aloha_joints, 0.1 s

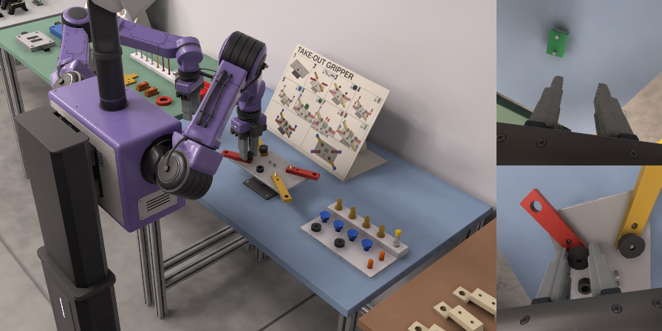R joints 141 -4 34 102 -10 -53 156, 452 -24 947, 0 0 -100, 100 -8 0, 25. L joints 126 59 53 118 75 92 -41, 444 242 971, 1 0 -100, -91 -42 0, 40. Torso joints 745. Base. Camera -562 -1171 1938, 55 62 -56, 75 -66 1
[2.192, 1.033, 0.933, 2.063, 1.317, 1.613, -0.716, 0.43, 2.466, -0.078, 0.593, 1.772, -0.182, -0.929, 2.723, 0.27, 0.745, 0.000, 0.000, 0.000]

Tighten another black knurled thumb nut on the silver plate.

[2.191, 1.032, 0.933, 2.062, 1.317, 1.613, -0.716, 0.43, 2.444, -0.049, 0.615, 1.770, -0.232, -0.946, 2.603, 0.37, 0.745, 0.000, 0.000, 0.000]
